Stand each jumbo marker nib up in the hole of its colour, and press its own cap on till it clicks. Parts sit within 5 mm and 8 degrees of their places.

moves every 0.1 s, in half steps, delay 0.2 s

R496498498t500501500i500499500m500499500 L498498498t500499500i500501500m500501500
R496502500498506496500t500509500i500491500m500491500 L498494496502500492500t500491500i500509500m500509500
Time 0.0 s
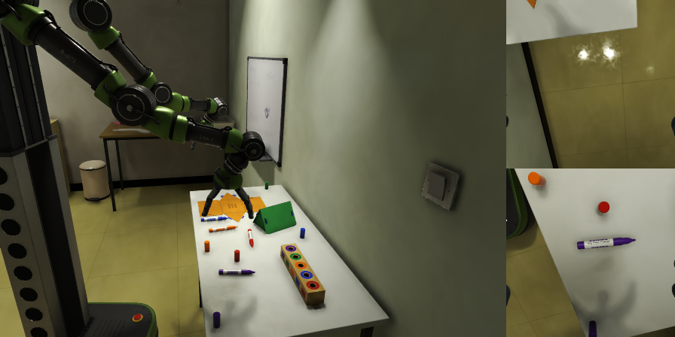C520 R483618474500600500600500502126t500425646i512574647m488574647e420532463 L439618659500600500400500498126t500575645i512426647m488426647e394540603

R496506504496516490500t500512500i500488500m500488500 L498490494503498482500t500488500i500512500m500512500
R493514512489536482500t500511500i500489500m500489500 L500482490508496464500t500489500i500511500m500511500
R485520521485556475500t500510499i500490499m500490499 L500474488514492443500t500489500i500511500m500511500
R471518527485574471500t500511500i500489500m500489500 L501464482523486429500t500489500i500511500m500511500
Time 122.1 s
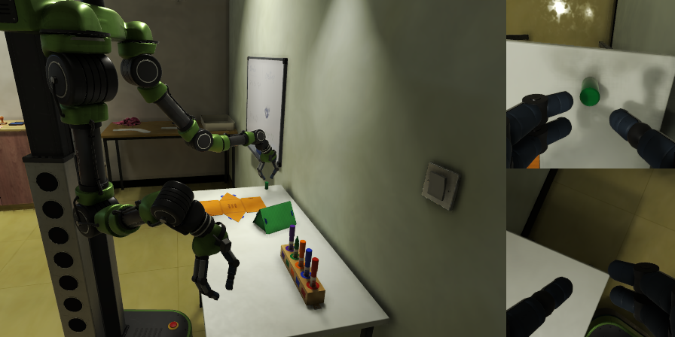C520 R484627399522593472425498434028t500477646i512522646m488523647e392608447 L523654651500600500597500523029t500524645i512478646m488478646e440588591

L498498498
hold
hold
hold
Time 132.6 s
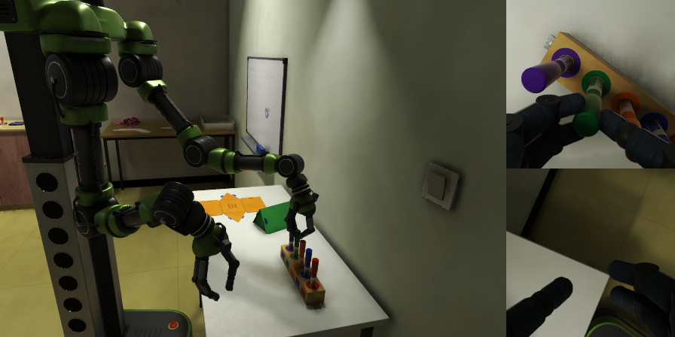C520 R485628399522593472425498434028t500477646i512522646m488523647e392608447 L541638479495599509568510428007t500513643i512487646m488491645e454582525

hold
L498512502
L498522502
L498522502
hold
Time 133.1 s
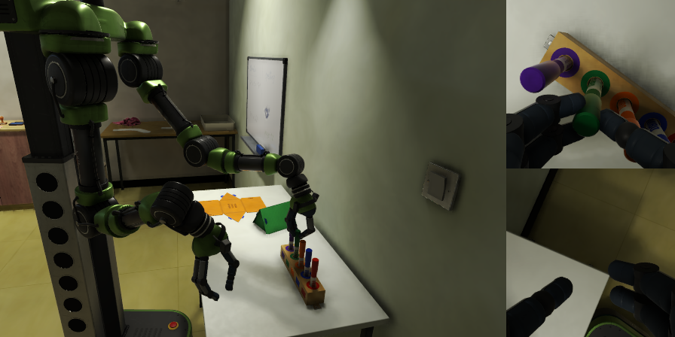C520 R484628399522593472425498434028t500477646i512522646m488523647e392608447 L541638478495599509568510428007t500513643i512487646m488491645e454582524

hold
Lt500476488i500523489
hold
hold
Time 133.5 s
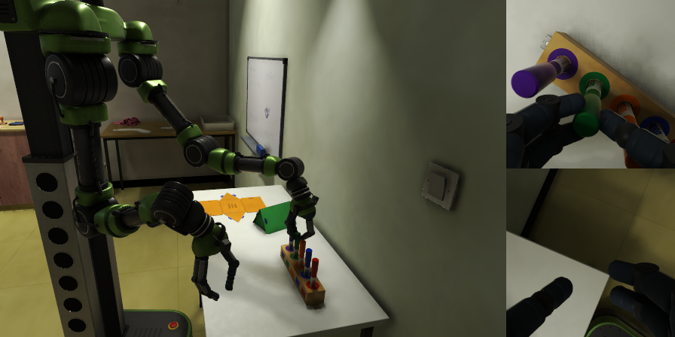C520 R484628399522593472425498434028t500477646i512522646m488523647e392608447 L541640478495599509568510428007t500513643i512487646m488491645e455581524

Lt500487495i500512496m500510496
Lt500500499i500501500m500501500
Lt500501500i500499500m500499500
Lt500502500i500497500m500497500
Lt500503500i500496500m500496500
Lt500508501i500491500m500489501
Lt500510501i500491500m500488501
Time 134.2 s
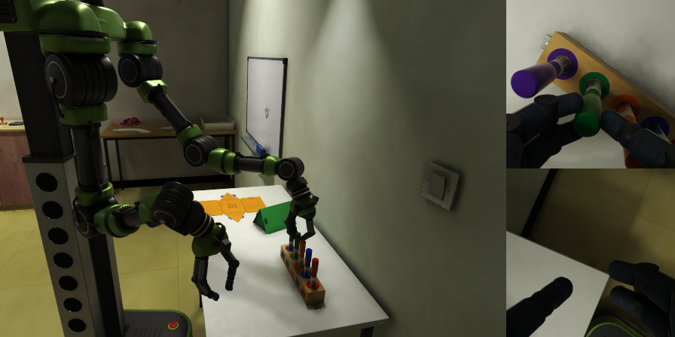C520 R484628399522593472425498434028t500477646i512522646m488523647e392608447 L541641478495599509568510428012t500516644i512484646m488488645e455582524

Lt500506501i500494500m500491501
Lt500503501
hold
L496490502
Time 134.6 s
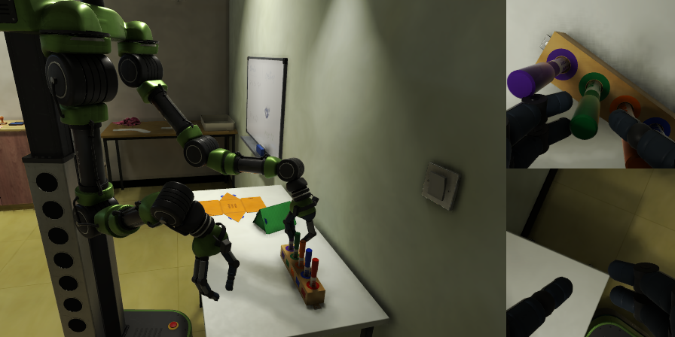C520 R484628399522593472425498434028t500477646i512522646m488523647e392608447 L541641478495599509568510428030t500524645i512477647m488478646e454582524

L496474504
L486452512502500496500
L471430529502500492500
L448422550504500486500
